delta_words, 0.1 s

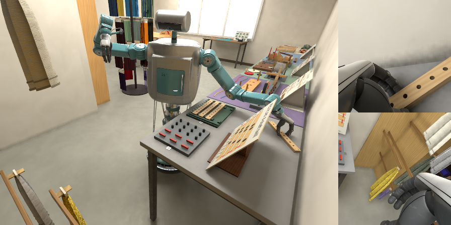R -351 245 1026, 0 100 0, 4 0 -100, 33, tips 15 23 124, 24 71 125, 6 70 125. L 717 598 817, -1 98 -22, -100 0 2, 31, tips 15 -22 124, 24 -67 125, 6 -68 125. Base. Camera 595, 2 50 86, 100 -4 0

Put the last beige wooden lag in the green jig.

R tipaway 0 close 1t500500500 L right 0 close 18t501483496i499505498m500509498
